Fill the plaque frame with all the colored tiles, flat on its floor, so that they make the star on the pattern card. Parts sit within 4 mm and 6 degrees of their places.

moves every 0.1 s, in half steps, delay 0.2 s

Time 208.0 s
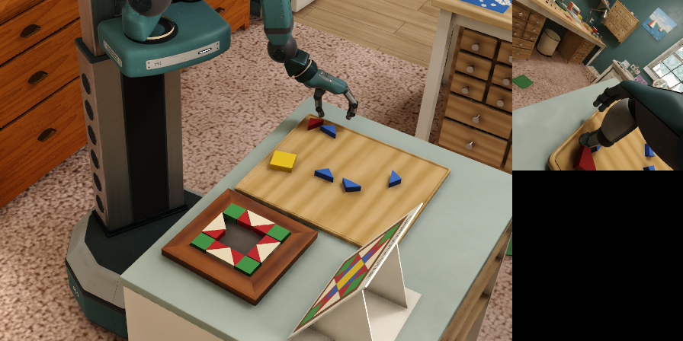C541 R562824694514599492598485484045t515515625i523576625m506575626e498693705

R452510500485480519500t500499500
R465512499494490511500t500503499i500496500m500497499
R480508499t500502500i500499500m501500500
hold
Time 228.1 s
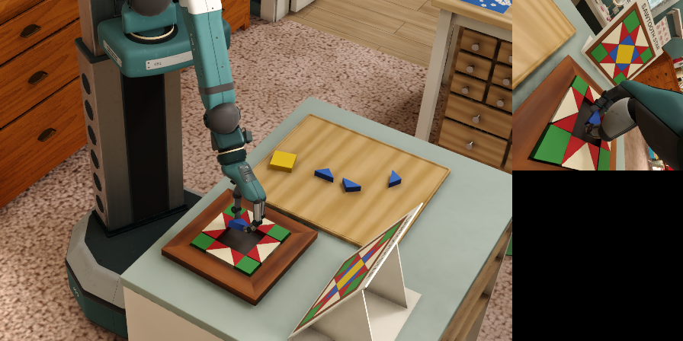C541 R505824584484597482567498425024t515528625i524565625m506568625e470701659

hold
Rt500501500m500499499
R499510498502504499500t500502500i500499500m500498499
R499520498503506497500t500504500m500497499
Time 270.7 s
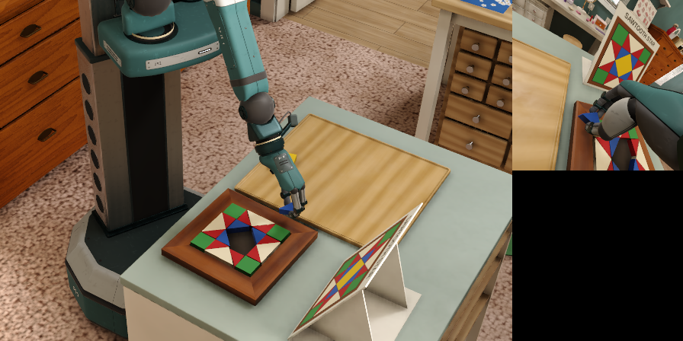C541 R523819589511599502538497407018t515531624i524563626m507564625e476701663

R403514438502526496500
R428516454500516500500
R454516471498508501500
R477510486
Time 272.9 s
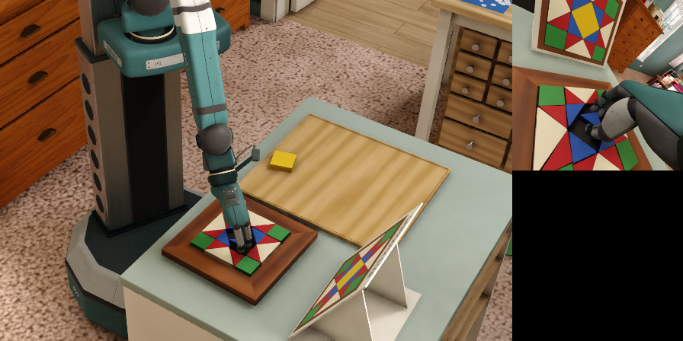C541 R504829577512599500522498403025t515528624i524566626m507568625e469708653

R511472488477480507500t500482500
R514484485473478508500t500486500m500510500
R514494488477482507500i500504500
R508500493486490505500
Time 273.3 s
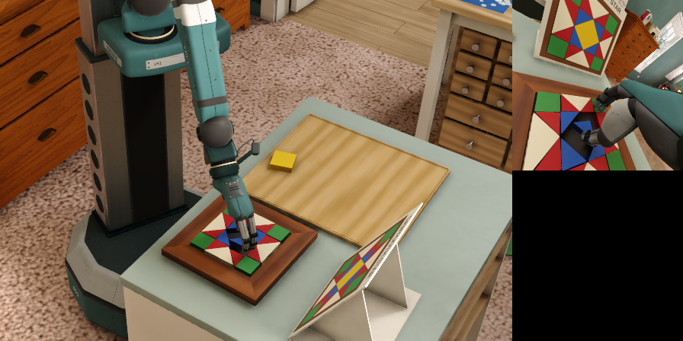C541 R506823574508599488533486407059t515511624i524584625m507585625e469705655

hold
hold
hold
R503510500
R504518502500500500500
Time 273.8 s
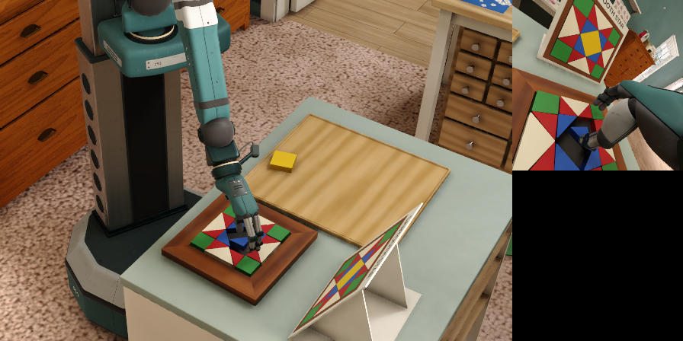C541 R507823573507598482538481409062t515508624i524585625m507585625e469706655

R504524502
R503522500
R501514492
R500504482
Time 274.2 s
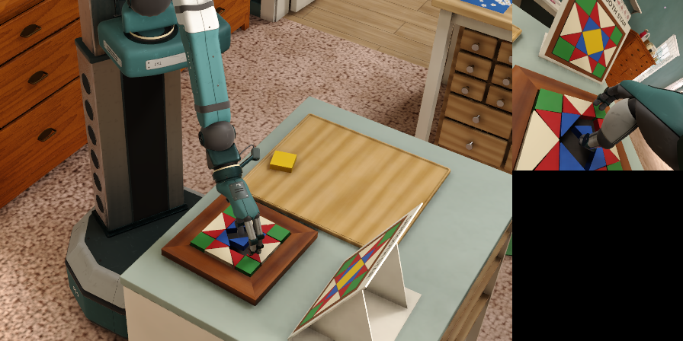C541 R508828573507598483538481409062t515508624i524585625m507585625e470709653

R500500476500502500500
R500500479
R499500487
hold
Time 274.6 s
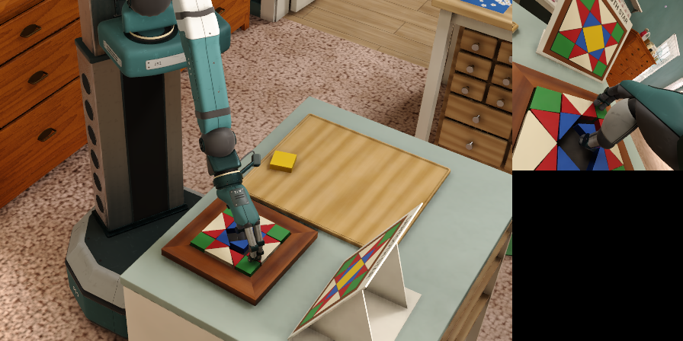C541 R508828569507598483537481409062t515508624i524585625m507585625e470711651

hold
hold
R497498497
R495498494500502500500
R499498490
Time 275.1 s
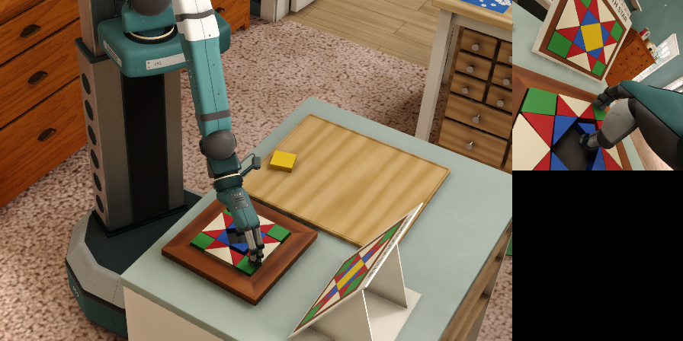C541 R507828568507598482537481409062t515508624i524585625m507585625e470711651

R507500486500500500500
R508500491
R505500496
hold
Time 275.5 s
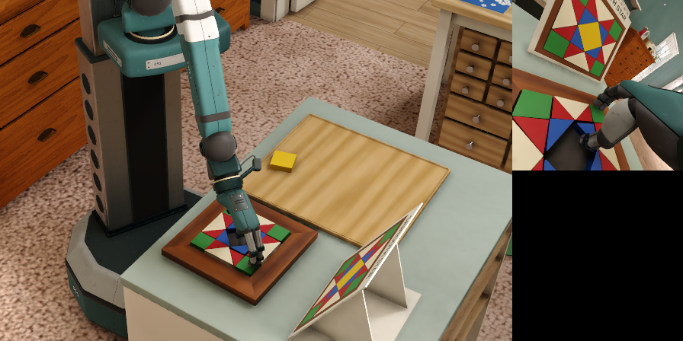C541 R508828566507598483537481409062t515508624i524585625m507585625e470712650

R500500500
R500498500
R500488503
R500474506
R498466504
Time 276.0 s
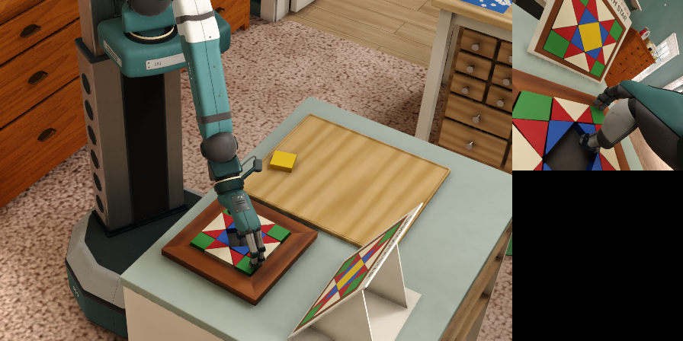C541 R508828566507598483537481409062t515508624i524585625m507585625e470712651

R498466501
R500478500
hold
hold
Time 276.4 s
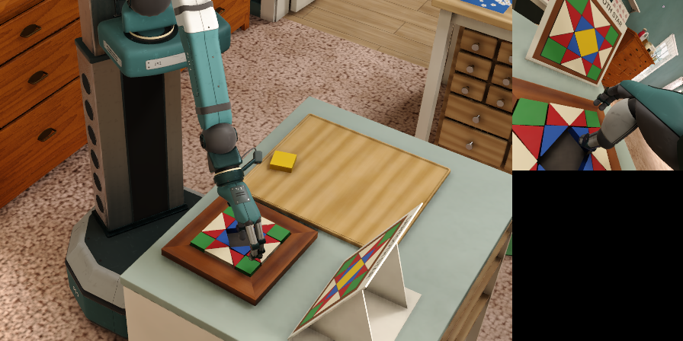C541 R508821567507598482537481409062t515508624i524585625m507585625e469707653

hold
Rt500499500i500501500
Rt500495501i498506501m499489498
Rt500488501i495513501m498468480
Rt500483500i494517499m499461461
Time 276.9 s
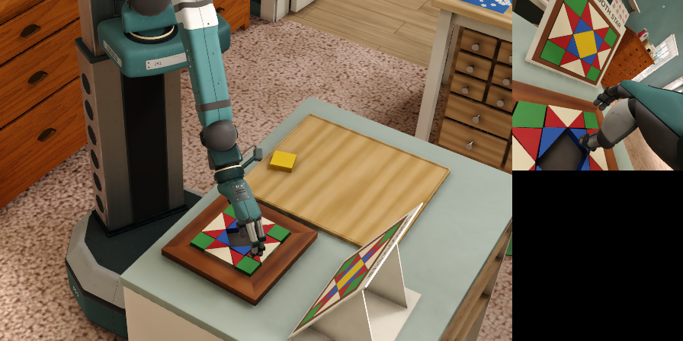C541 R508821567507598483537481409063t515507624i524587626m507583624e469707653

Rt501485498i494513497m500472456
Ri496507498m501489470
Rt500496499
Rm501500495
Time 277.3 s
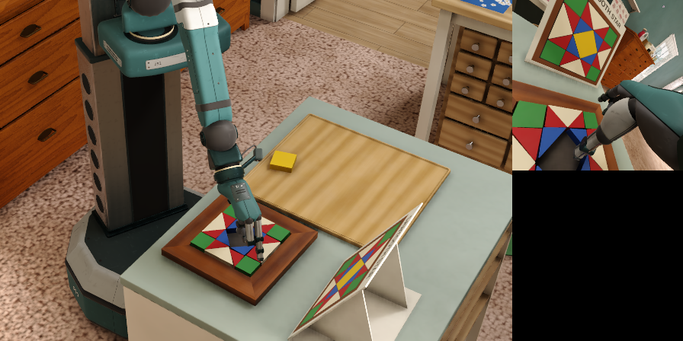C541 R508821567507598483537481409069t515489624i516603625m506544579e469707653

hold
hold
R505494514498496501500t500511501i499484501
R509490535498492504500
R518490569498482510500t500515501i500485501
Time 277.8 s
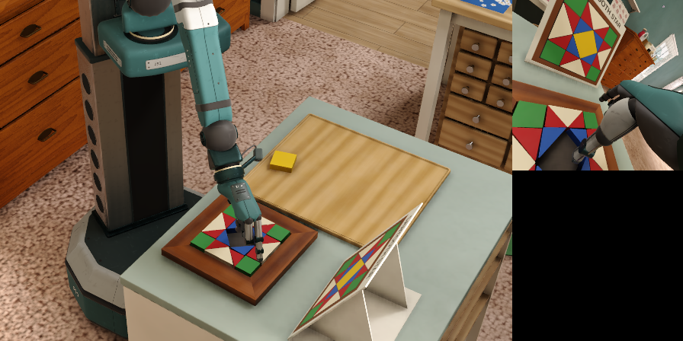C541 R509821568507598482538481409068t515490624i515602625m507544575e469707654

R528494598498474515500t500512500i500495500
R533498620497468518500t500503500i500496500
R535500631499464520500t500506500i500491500m500500497
R538502634497460521500t500503500i500498500m499500500
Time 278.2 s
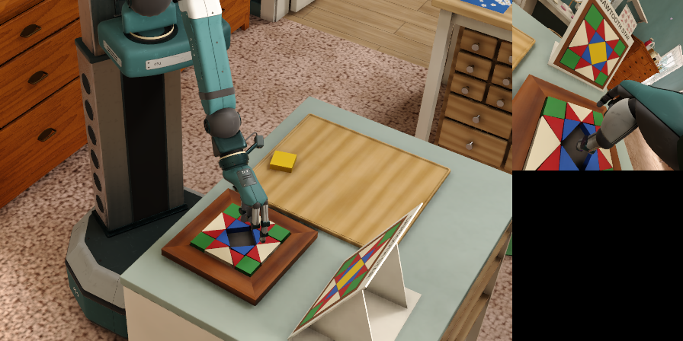C541 R513819585501598481554483417045t515505624i515587625m507544575e471699662

R539502636496458520500t500508500i500496500m500500498
R541500637495458518500t500501500i500504500m500500501
R539500639495456518500t500499500
R539502639495454518500
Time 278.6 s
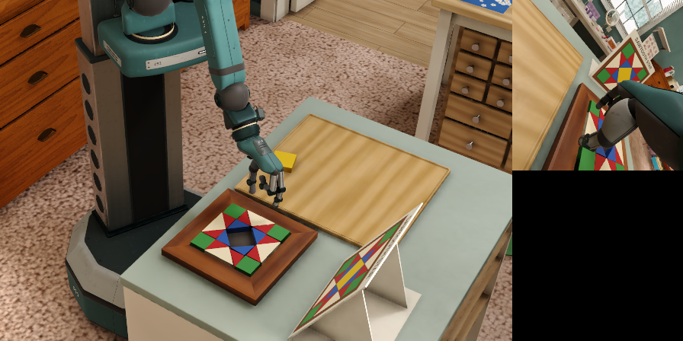C541 R519819612494597476577489437038t515510624i515583625m506544573e475692673

R538504637495452518500
R536514628496458514500
R532522615498466507500
R526528587501478502500
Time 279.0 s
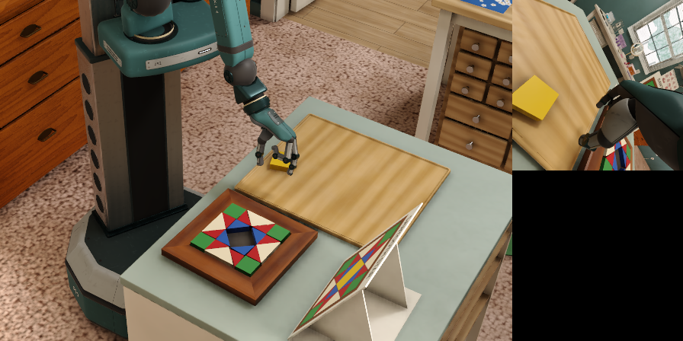C541 R526820639491595469593497464042t515508624i515586625m506544574e479688683

R518526556503490500500
R509518529504496499500
hold
hold
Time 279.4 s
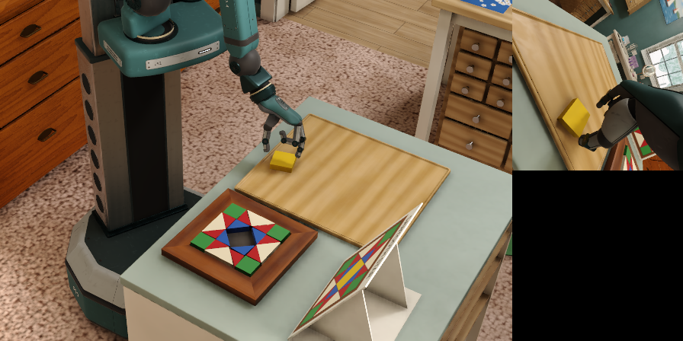C541 R529825651494595469597498474042t515508624i515586625m506544574e485690686

hold
R501514502
R501528502
R503536500
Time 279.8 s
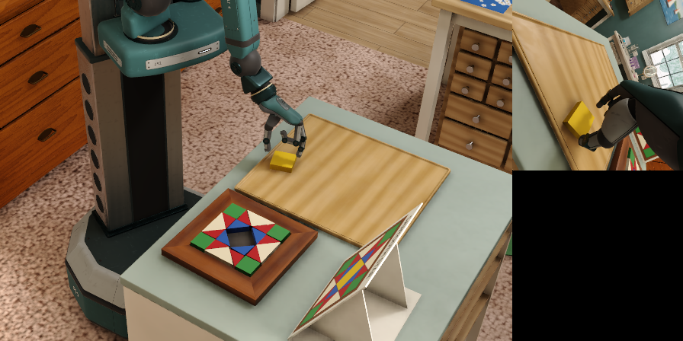C541 R529825651494595469597498474042t515508624i515586625m506544574e486690685

R503532500t500505500i500495500
R500518500
R500506500i500495500
Rt500499500i500499500
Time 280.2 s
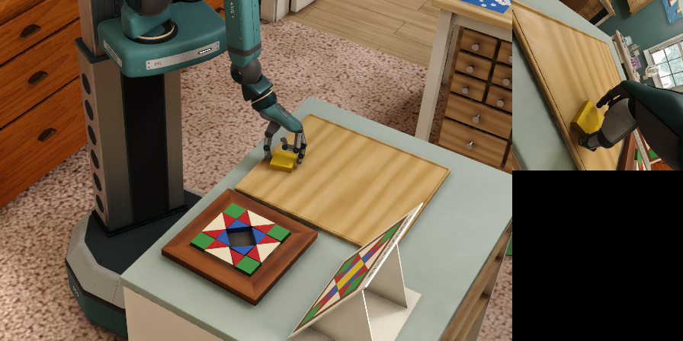C541 R530832652494595469597498474037t515511624i515582625m506544574e490695682

Rt500503500i500496500m500500499
Rt500504500i500495500m500500497
Rt500505500i500495500
Rt500506500i500494500m500500497
R500500500502502499500m500500497
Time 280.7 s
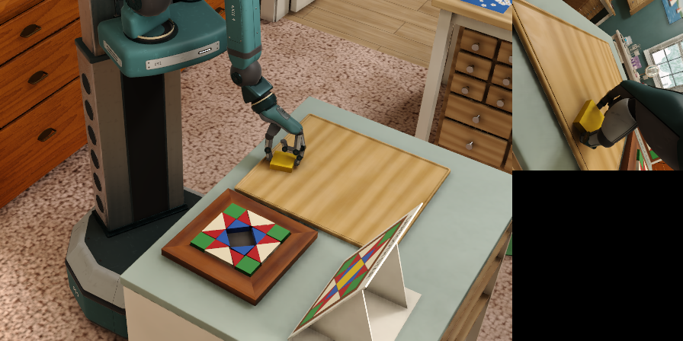C541 R530832652494595469597498474035t515512625i515580626m506544571e490695682

R499500498509510498500i501494499m500500497
R499500496516522494500m500500497
R498498494523534490500t501506499
R498498494528540486500
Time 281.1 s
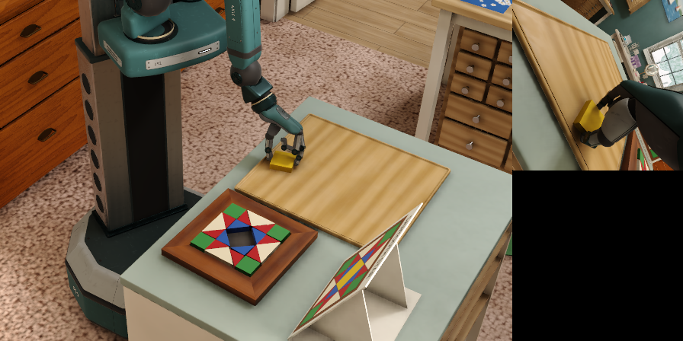C541 R529832652494597475594498467034t514513625i515579625m506544568e490695682

R500500494528544483500
R498500494527544482500
R495500494525546480500
R493502495524544479500
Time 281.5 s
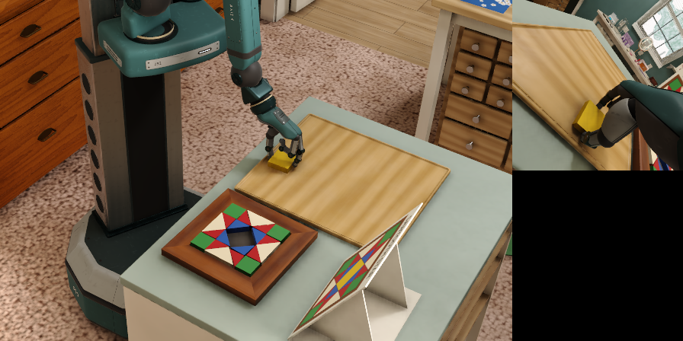C541 R530832651499600493582497443034t515513624i515579625m506544567e488695681

R496502495520538480500
R497502497514530482500
R499500498505512493500
R500500500498496504500
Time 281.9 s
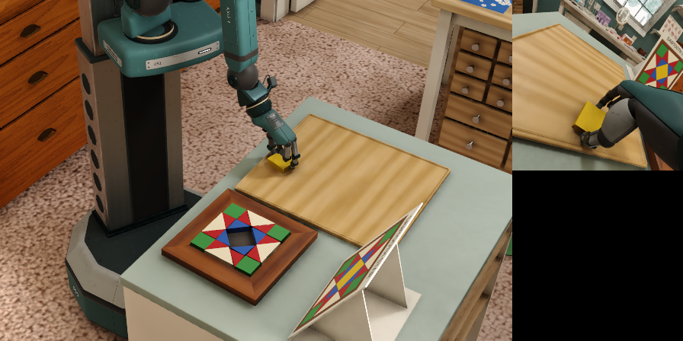C541 R529832651513599508562498422034t515513624i515579625m506544567e488695679

R500500500497492505500
R500500500497496503500
hold
hold
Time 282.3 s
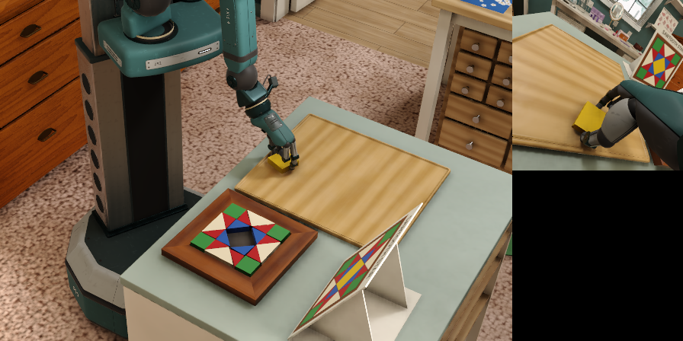C541 R529832651513599508562498422034t515513624i515579625m506544567e488695679

R500482500t501507500i500494500m500500499
R499462498m500500498
R494440487500504500500i500493500
R487432467500510500500
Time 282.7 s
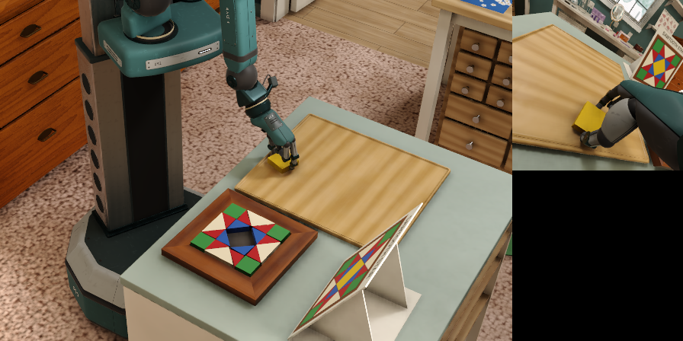C541 R529829651513599507562498422034t515513624i515580625m506544566e485692681

R474452427502520499500
R462480393502528499500t501506499i501494499
R454498372502530499500t500505500
R450500368500530500500i500495500m500500501
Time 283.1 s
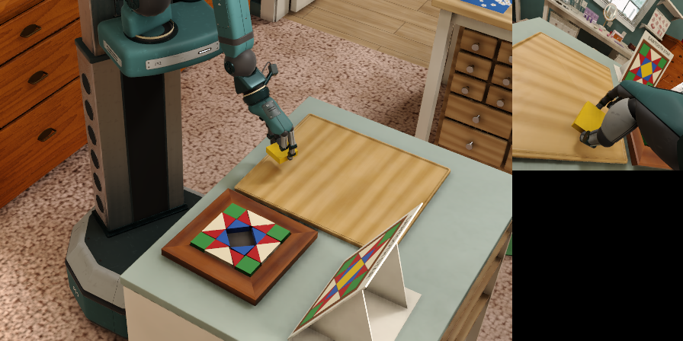C541 R525819638514599506552498415034t516513624i515579625m506544565e476687682

R446500369500530500500i500495500
R446500366500528497500t500507500i500494500
R446502366499528498500t500507499
R446502369499524498500m500500499
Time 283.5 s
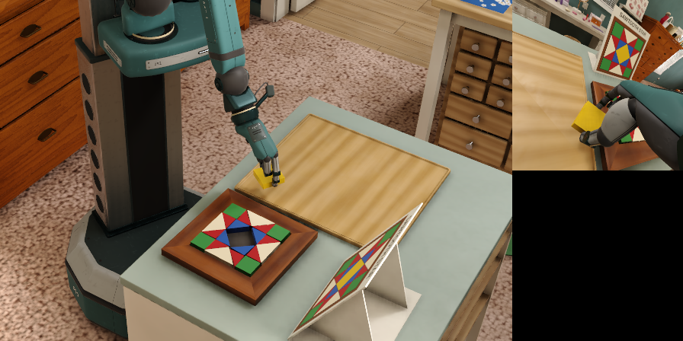C541 R517819615516599505535499407034t516513625i515580626m506544566e472691671

R449510375500520500500t500506499
R453520386498516501500
R464526417498510501500t500505500
R475524447i501495500m500500501
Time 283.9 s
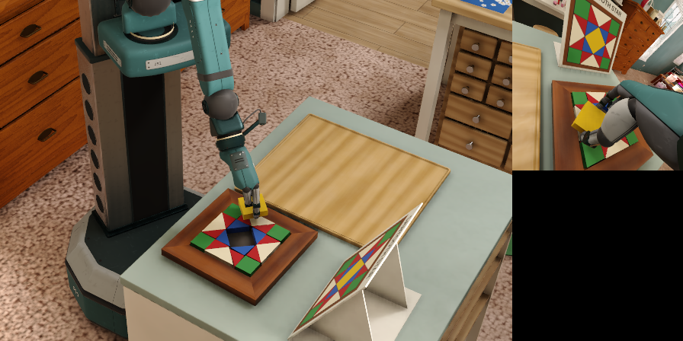C541 R507821587517598502519499402034t516513624i515580626m506544565e468699660

R486516475497502500500
Rt500505500
Rm500500501
Ri501494499
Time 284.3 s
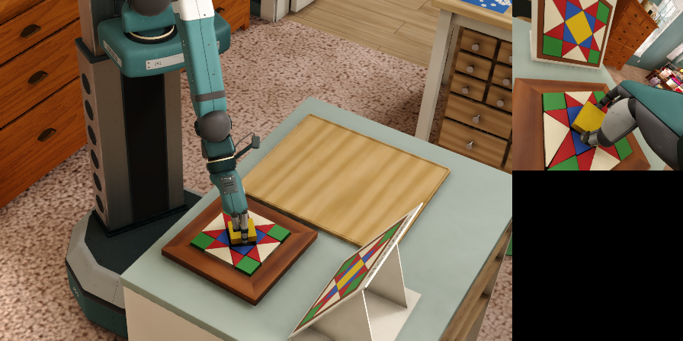C541 R504825580517599501516498401034t516513624i515580626m506544566e468703656

Rt500506499
R500502500498498501500t500507499i501493499m500500499
R500504500t500508499i500493499
R500504500
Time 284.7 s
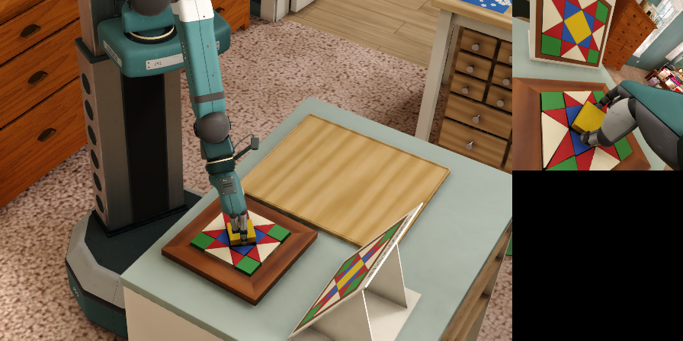C541 R504825580517599500517498401034t515513624i516579625m506544566e467703656

R499504498501500502500t500507500m500500499
R500506500
R500506500
R500506500t500506500i501495500
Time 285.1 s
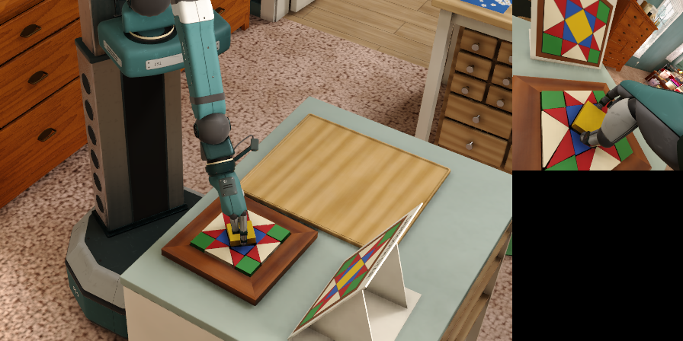C541 R504826580516599501517498402034t515513624i515579625m506544565e468704655

R500504500
R500504500
Ri500495500
Rt500502500i500498500
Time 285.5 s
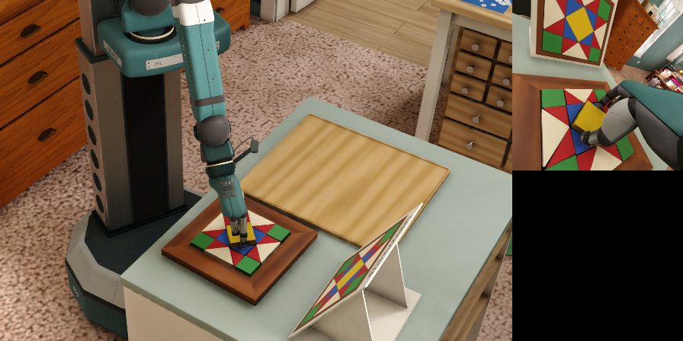C541 R504827580516599501517498402034t515513625i516579625m506544565e468705655

R498502501t500499500i500501500
Rt500496500i500503500
Ri500503500
hold
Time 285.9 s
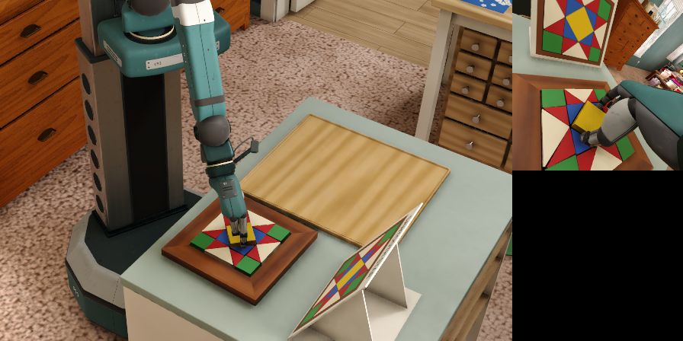C541 R504827580516599501517498402036t515512625i515582626m506544565e468704655

Rt500497500
Rt500497500
Rt500497500
Rt500497500
Rt500497500
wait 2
R503484503
R504468510498498501500t499497500i500501500
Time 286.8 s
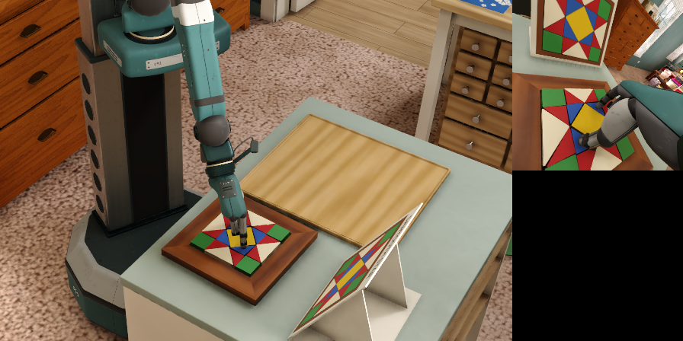C541 R504827580516599501517498402041t516508625i515583626m506544565e468704655

R513462542496490501500t499500500i500502500m500500503
R525468580495482504500t500501500m500500506
R534480608494474505500t500502500m500500506
R542492623492470507500m500500506
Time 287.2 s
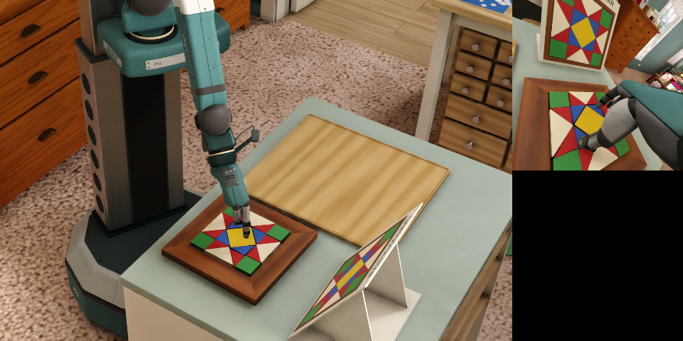C541 R506820588514599500524496403043t515506625i515585626m506544568e468698662

R544500629492468507500
R545500630492466507500
R545500633492464507500m500500501
R545500633491462505500
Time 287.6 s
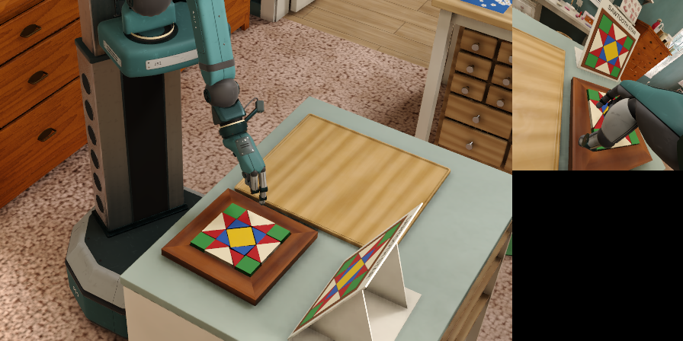C541 R514819617510599496548492412042t515508625i515585626m506544573e471690672

R545502633491460505500
R545502633493460504500
R545506633493460504500
R544514629494460502500
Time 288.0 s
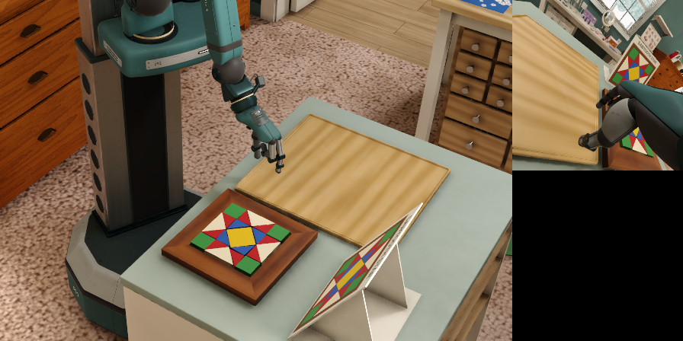C541 R521819639508599492567489427042t515508625i515585626m506544574e476687682

R540532612499468498500
R531548587502480496500
R521556554505490496500
R514552528
